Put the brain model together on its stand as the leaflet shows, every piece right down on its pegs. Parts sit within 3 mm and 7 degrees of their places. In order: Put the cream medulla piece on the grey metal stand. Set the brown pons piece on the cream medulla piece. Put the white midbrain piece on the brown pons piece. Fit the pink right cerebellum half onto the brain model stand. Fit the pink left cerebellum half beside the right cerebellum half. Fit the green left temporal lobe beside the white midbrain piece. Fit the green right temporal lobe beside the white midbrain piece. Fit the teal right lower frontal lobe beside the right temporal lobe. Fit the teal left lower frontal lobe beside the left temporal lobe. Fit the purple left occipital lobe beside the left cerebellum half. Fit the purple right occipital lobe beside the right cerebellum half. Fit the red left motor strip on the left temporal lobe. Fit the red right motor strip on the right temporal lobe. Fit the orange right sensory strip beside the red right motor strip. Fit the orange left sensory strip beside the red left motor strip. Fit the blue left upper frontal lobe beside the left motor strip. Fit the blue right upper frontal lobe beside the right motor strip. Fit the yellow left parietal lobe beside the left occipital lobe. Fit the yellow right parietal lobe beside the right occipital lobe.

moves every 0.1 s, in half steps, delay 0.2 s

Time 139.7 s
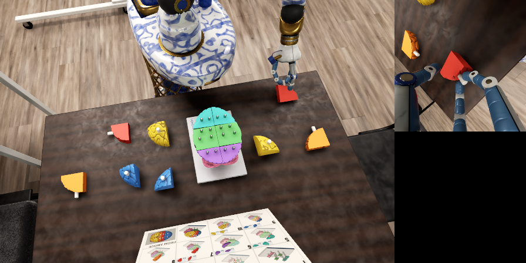C567 R579692383509587451485550585036t500449647i512506647m488506647e545562427

R508482447536500507500i503501501m498501500
R509490451544500509500
R510496453549500509500
R509498458548500507500
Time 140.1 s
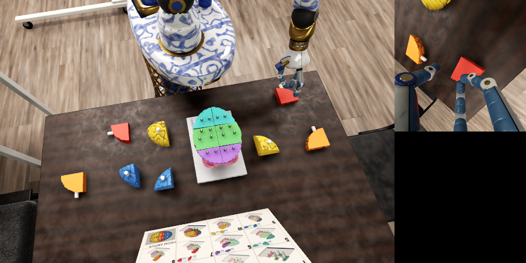C567 R580687373506593464484536592030t500449647i507505645m492506646e543554404

R506500470537500505500
R505502482526500502500
R503504493
R501506497506500501500
